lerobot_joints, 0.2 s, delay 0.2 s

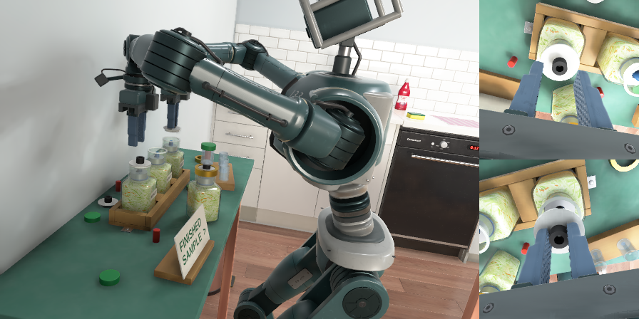R joints 114 41 -106 98 -72 88 -126, 470 -187 200, -1 -1 -100, -1 -100 1, 18. L joints 112 21 -102 86 -70 87 -118, 483 65 213, 1 0 -100, 0 -100 0, 33. Torso joints 364. Base. Camera 145 936 485, 9 -95 -31, -98 -13 11
{"right_j1.pos": 113.9, "right_j2.pos": 40.7, "right_j3.pos": -106.1, "right_j4.pos": 97.5, "right_j5.pos": -72.2, "right_j6.pos": 88.2, "right_j7.pos": -125.6, "right_grip.pos": 17, "left_j1.pos": 112.2, "left_j2.pos": 21.1, "left_j3.pos": -102.3, "left_j4.pos": 86.3, "left_j5.pos": -69.6, "left_j6.pos": 87.4, "left_j7.pos": -117.6, "left_grip.pos": 30, "t1.pos": 364.2, "forward.pos": 0.0, "left.pos": 0.0, "turn_left.pos": 0.0}

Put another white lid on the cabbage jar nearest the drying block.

{"right_j1.pos": 113.1, "right_j2.pos": 40.8, "right_j3.pos": -106.5, "right_j4.pos": 97.9, "right_j5.pos": -73.2, "right_j6.pos": 87.2, "right_j7.pos": -125.4, "right_grip.pos": 11, "left_j1.pos": 112.1, "left_j2.pos": 21.1, "left_j3.pos": -102.3, "left_j4.pos": 86.3, "left_j5.pos": -69.5, "left_j6.pos": 87.4, "left_j7.pos": -117.6, "left_grip.pos": 30, "t1.pos": 364.2, "forward.pos": -0.2, "left.pos": -0.2, "turn_left.pos": 0.0}
